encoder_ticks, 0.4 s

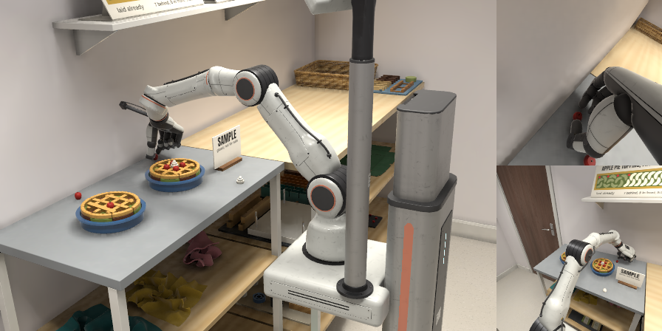R joints 7 38 71 -55 61 76, 818 -185 871, 23 6 -97, 25 -97 0, 15, tips 24 40 155, 24 93 157, 9 62 105, -14 57 94, -30 55 85. Torso joints 365. Base. Camera -468 1327 1564, 48 -80 -35, -86 -50 -4
2126,2475,2850,1425,2738,2912,15,24,40,155,24,93,157,9,62,105,-14,57,94,-30,55,85,365,0,0,2048

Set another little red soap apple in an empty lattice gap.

2126,2477,2859,1422,2727,2925,16,24,40,155,24,93,157,9,62,105,-14,57,93,-30,55,84,365,0,0,2048
